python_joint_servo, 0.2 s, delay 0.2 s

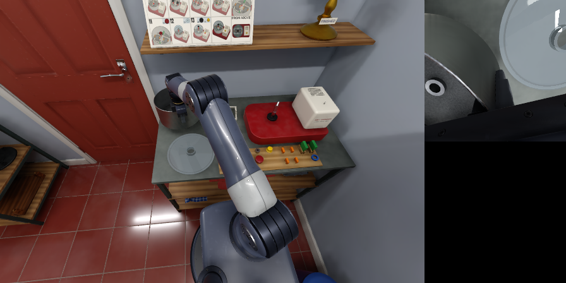R joints -23 67 44 0 73 -78, 628 239 114, -6 -2 -100, -98 -18 6, 5. Torso joints 538. Base. Camera 16 148 773, 57 -6 -82, -11 -99 0
arm.servo_j([-0.396, 1.164, 0.767, 0.006, 1.270, -1.361])
arm.gripper.move(0.005)
torso.move(0.538)
base.move(0.000, 0.000, 0.000)

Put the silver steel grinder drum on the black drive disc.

arm.servo_j([-0.382, 1.039, 0.933, -0.012, 1.123, -1.368])
arm.gripper.move(0.000)
